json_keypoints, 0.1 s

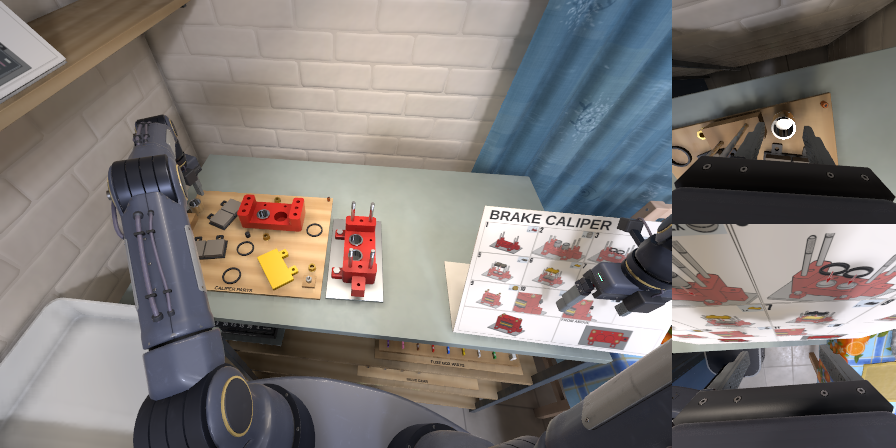R 382 -418 963, 0 0 -100, 12 -99 0, 100. L 563 553 878, 0 0 -100, 98 -21 0, 54. Base. Head 12 50. Camera 48 16 1502, 62 13 -77, 20 -98 0
{"right": {"points": [382.1, -417.7, 1083.0, 375.3, -358.7, 962.7, 389.7, -477.8, 963.2]}, "left": {"points": [562.9, 553.1, 998.5, 599.1, 545.5, 878.4, 526.6, 560.9, 878.5]}, "base": [0.0, 0.0, 0.000], "head": [0.203, 0.878]}

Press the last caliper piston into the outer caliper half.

{"right": {"points": [382.0, -417.8, 1082.8, 375.2, -358.8, 962.6, 389.6, -477.9, 963.1]}, "left": {"points": [563.0, 553.4, 987.4, 599.2, 545.8, 867.4, 526.7, 561.2, 867.4]}}
